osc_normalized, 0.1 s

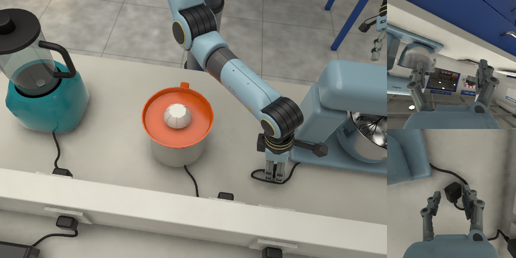R 622 -264 34, 19 14 -97, 60 -80 0, 50. L 592 257 99, 68 -48 -55, 43 87 -22, 104. Camera 705 -648 739, -38 34 -86, 61 79 5

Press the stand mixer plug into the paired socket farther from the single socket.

[0.006, 0.000, -0.008, -0.027, 0.018, 0.003, 0.04, 0.000, 0.000, 0.000, 0.000, 0.000, 0.000, -1.00]
